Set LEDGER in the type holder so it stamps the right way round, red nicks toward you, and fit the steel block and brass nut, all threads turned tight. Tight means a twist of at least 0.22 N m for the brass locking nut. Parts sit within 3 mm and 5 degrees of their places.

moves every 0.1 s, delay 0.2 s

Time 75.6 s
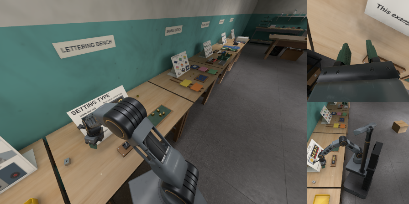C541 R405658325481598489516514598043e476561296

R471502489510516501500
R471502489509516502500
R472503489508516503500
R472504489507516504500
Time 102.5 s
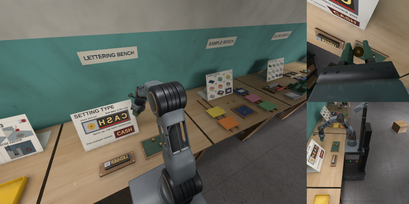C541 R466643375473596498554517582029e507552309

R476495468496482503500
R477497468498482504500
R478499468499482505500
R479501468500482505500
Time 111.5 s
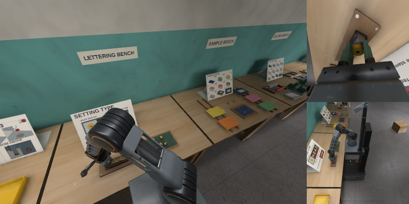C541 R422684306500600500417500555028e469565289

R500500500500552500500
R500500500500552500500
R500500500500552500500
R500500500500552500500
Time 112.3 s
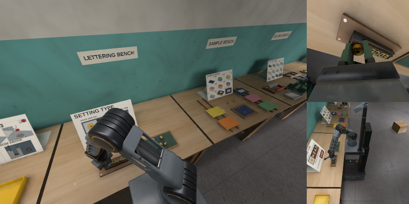C541 R422684306500600500557500582028e469565289

R500500500500551499500
R500500500500552499500
R500499500501552500500
R500499500501551499500
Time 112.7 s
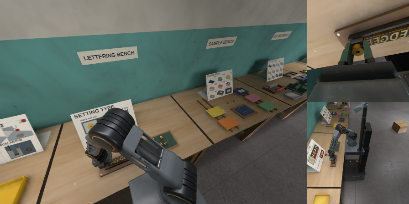C541 R423684306500600500597500526028e469565290

R500499500500552499500
R500499500500552500500
R500499500500552500500
R500499500500552500500
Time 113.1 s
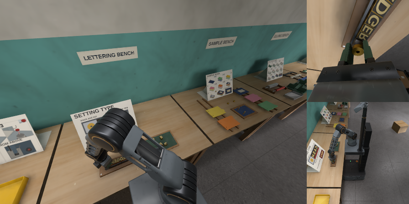C541 R423684306500600500580500440028e469565289

R500499500500548500500
R500499500500539499500
R500499500500526499500
R500499500500511500500
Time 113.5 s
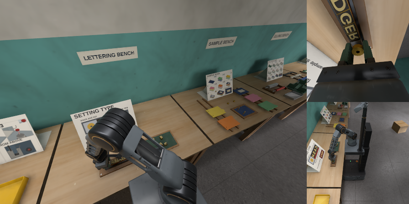C541 R423684306500600500516500401028e469565290

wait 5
R500498500
hold
hold
R500498500500500500510
R500498500500500500508
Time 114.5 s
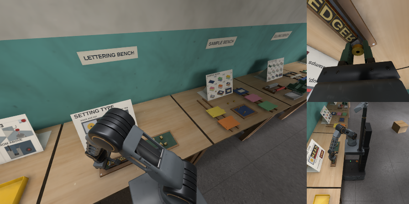C541 R423684306500600500493500400028e469565289

hold
hold
hold
hold
R500500500500493500500
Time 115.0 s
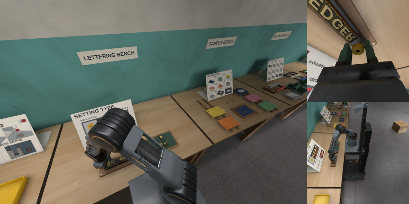C541 R422683306500600500493500400036e469565289

R500500500500480500500
R500500500500466500500
R500500500500455500500
R500500500500449500500
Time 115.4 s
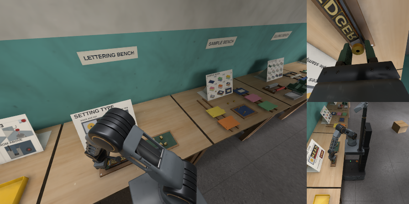C541 R423684306500600500514500401036e469565289

R500500500499447500500
R500500500499448500500
R501500500500448500500
R501500500500447500500
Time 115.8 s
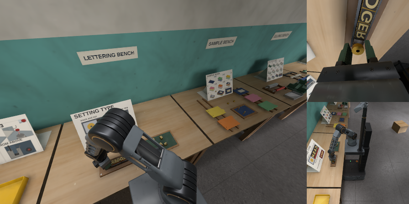C541 R422684306500600500579500439036e469565289

R500500500499447500500
R500500501499447500500
R500500500500447501500
R500500500500448501500
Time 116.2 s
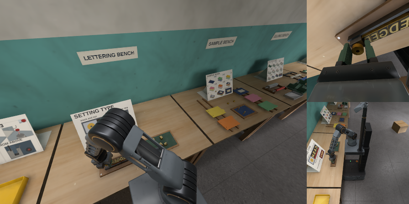C541 R423684306500600500599500515036e469565289

R500500500500447500500
R500500500500447500500
R500500500500447500500
R500500500500447500500
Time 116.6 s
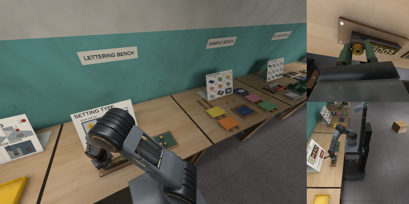C541 R423684306500600500565500576036e469565289

R500500500500447500500
R500500500500448500500
R500499500500448500500
R500499500500447500500
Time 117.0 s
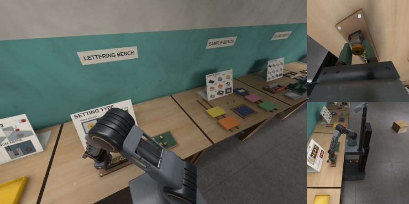C541 R423684306500600500479500598036e469565289

R500500500500447500500
R501500500500448500500
R500500500500447500500
R500500500500447500500
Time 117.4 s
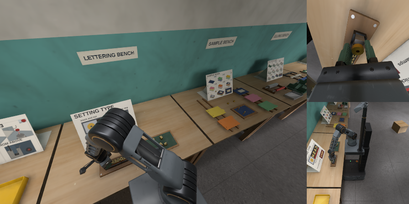C541 R422684306500600500415500553036e469565289

R500500500499448500500
R500500500499447500500
R500500500500448500500
R500500500500452500500
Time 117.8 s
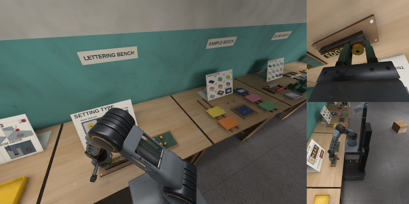C541 R423684306500600500403500475036e469565289

R500500500500461500500
R500500501500474500500
R500500500500488500500
hold
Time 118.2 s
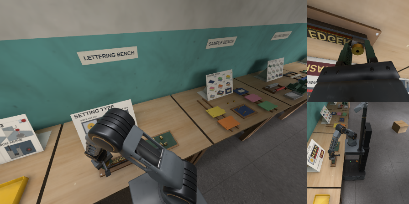C541 R422684306500600500436500424036e469565289

hold
R501499500500501501479
hold
R500500500500500500500
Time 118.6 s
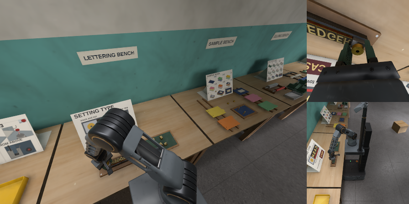C541 R423684306500600500444500417036e469565289

hold
hold
hold
R500501500500507500500
R500501500500520500500
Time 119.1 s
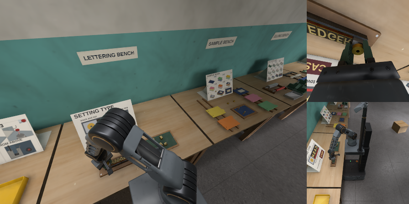C541 R423683306500600500444500417028e469565289

R500501500500534500500
R500501500500546500500
R500501500500551500500
R500500501500553499500
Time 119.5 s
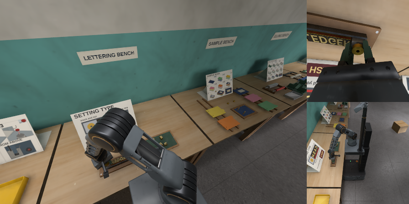C541 R423683306500600500423500437028e469565289

R500500501500553499500
R500500501500553500500
R500500500500553500500
R500500500501553499500
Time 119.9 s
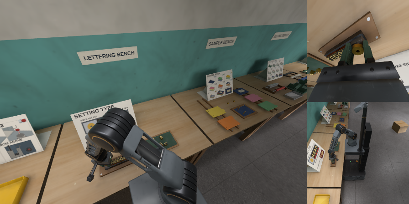C541 R423683306500600500401500511028e469565289

R500500500500553499500
R500500500500553500500
R500500500500553500500
R501500500500552500500
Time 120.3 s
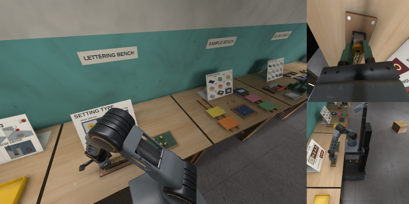C541 R422684306500600500432500574028e469565289

R501500500500553499500
R501500500500552499500
R501500500500552500500
R501500500500554500500
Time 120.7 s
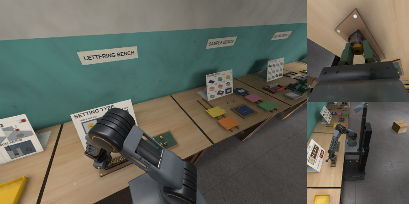C541 R423684306500600500517500599028e469565289

R501500500500553500500
R500500500500552500500
R500500500500552499500
R500500500500552499500
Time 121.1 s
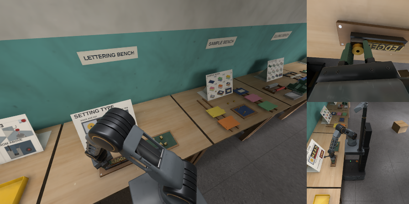C541 R423684306500600500583500556028e469565289

R500500500501553499500
R500500500501554499500
R500500500500553500500
R500500500500553500500
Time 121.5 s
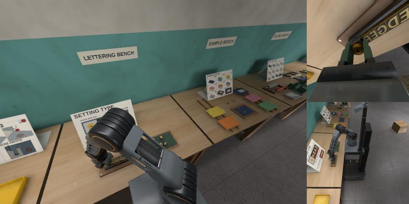C541 R423684306500600500598500478028e469565289

R500500500500552499500
R500500500500553500500
R500500500500548500500
R500500500500540500500
